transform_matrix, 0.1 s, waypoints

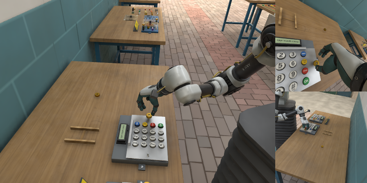R 314 -402 70, 0 0 -100, 51 -86 0, 37, tips 15 20 124, 24 72 125, 6 72 125, -10 42 60, -22 40 54. Base. Camera 566 179 608, -27 -77 -58, -95 32 2
matrix: 0.863 0.506 -0.001 0.314 0.506 -0.863 -0.001 -0.402 -0.001 0.001 -1.000 0.070; gripper: 0.037; thumb: 0.015 0.020 0.124; index: 0.024 0.072 0.125; middle: 0.006 0.072 0.125; ring: -0.010 0.042 0.060; little: -0.022 0.040 0.054
base: 0.000 0.000 0.000

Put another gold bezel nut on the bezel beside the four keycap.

matrix: 0.863 0.506 -0.001 0.326 0.506 -0.863 -0.001 -0.421 -0.001 0.000 -1.000 0.078; thumb: 0.015 0.021 0.124; index: 0.024 0.073 0.125; middle: 0.006 0.073 0.126; ring: -0.010 0.042 0.061; little: -0.021 0.040 0.056
